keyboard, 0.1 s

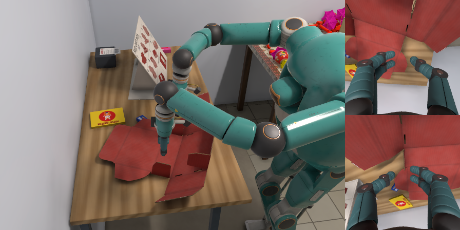R 14 778 1017, -8 100 5, -25 3 -97, 32, tips 0 -25 146, 12 24 147, -12 24 147. L -33 741 767, -5 99 12, 1 12 -99, 31, tips 0 25 146, 12 -23 147, -12 -24 146. Base. Camera 915, 0 62 78, 100 0 0

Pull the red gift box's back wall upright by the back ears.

R> a1 f2 w1 L> a3 f8 w2 k1 e2
